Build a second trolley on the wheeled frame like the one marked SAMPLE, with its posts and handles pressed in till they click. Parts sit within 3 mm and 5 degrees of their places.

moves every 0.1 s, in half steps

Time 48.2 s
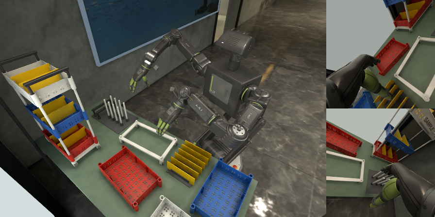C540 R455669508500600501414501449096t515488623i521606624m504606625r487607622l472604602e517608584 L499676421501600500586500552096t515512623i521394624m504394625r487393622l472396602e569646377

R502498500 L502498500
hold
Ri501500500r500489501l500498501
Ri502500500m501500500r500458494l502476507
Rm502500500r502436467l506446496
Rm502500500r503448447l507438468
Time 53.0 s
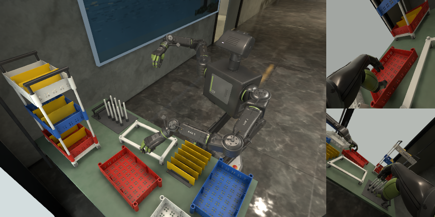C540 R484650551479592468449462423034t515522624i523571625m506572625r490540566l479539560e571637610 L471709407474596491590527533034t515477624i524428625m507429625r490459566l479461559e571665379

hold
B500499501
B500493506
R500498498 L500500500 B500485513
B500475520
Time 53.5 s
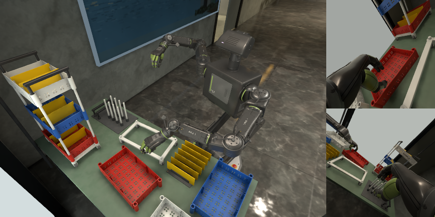C540 R482649551479592468450462422034t515522624i523571625m506572625r490540566l479539560e568637612 L471709406474596491590527535034t515477624i524428625m507429625r490459566l478461559e572665381

B501466527
B501458534
B501452540
B502447544
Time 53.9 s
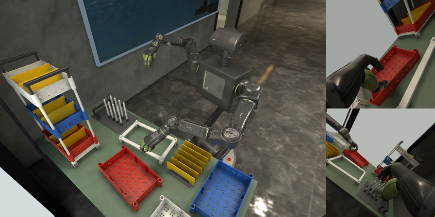C540 R467650554482592466458462418034t515522624i523571625m506572625r490540566l479539560e547637623 L470709409475596488586527543034t515477624i524428625m507429625r490459566l479461559e573665393

B503442548
B503439550
B502438552
B502438551
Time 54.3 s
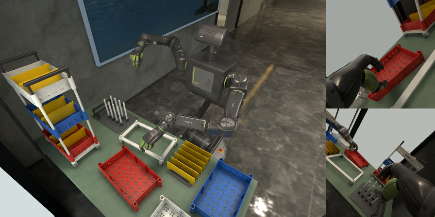C540 R444650554488592464470461413034t515522624i523571625m506572625r490540566l479539560e513637634 L468709412478596484579527555034t515477624i524428625m507429625r490459566l479461559e573665410

B502439550
B503442548
B502446545
B502452540
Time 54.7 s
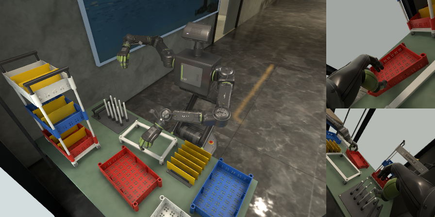C540 R422650552493592462483461409034t515522624i523571625m506572625r490540566l479539560e479637640 L467709414480596481570527566034t515477624i524428625m507429625r490459566l479461559e570665428

B501459535
B501466528
B500474521
B500483514
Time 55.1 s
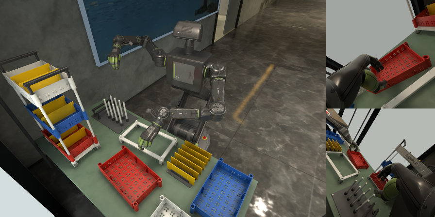C540 R409650548496592462491462408034t515522624i523571625m506572625r490540566l479539560e458637642 L466709415482596480564527572034t515477624i524428625m507429625r490459566l479461559e568665438

B500492507
hold
hold
hold
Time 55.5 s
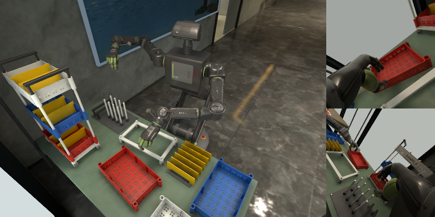C540 R408649547497592462493462408034t515522624i523571625m506572625r490540566l479539560e455637642 L466709415482596480563527573034t515477624i524428625m507429625r490459566l478461559e568665439

hold
L494512483496502502500
L490526465494504505500
L487542455493506507500
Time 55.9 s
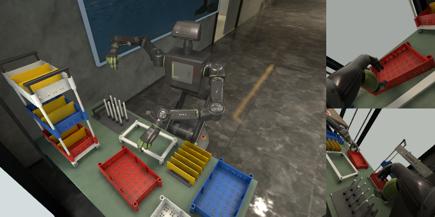C540 R407650548497592462492461408034t515522624i523571625m506572625r490540566l479539560e455637642 L465712411480596478564530571034t515477624i524428625m507429625r490459566l479461559e567666440

L485546453491506507500
L490550465492504505500
L494542481496502504500
L497526494
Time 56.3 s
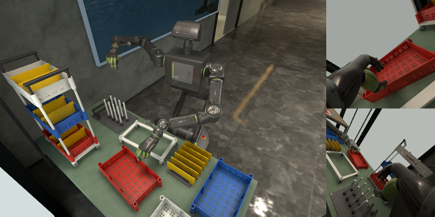C540 R407650548497592462492462408034t515522624i523571625m506572625r490540566l479539560e455637642 L462722404476594474565535568034t515477624i524428625m507429625r490459566l479461559e565672442

L502508498
L502498500498500500500
L502498500
hold
